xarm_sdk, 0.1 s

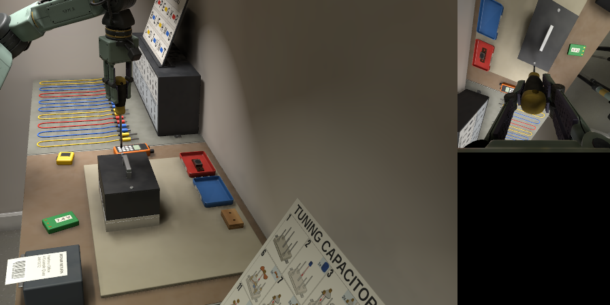R 607 128 303, -1 5 -100, -91 -41 -1, 32. Base. Camera 473 -1078 750, 31 84 -45, 95 -31 7
arm.set_servo_cartesian([607.2, 127.9, 302.7, -179.2, 3.0, -66.1])
arm.set_gripper_position(224)
base.move(0.0, 0.0, 0.0)

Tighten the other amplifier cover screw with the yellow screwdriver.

arm.set_servo_cartesian([607.1, 127.4, 302.6, -179.2, 3.0, -66.2])
arm.set_gripper_position(161)
base.move(0.1, 0.0, 0.0)
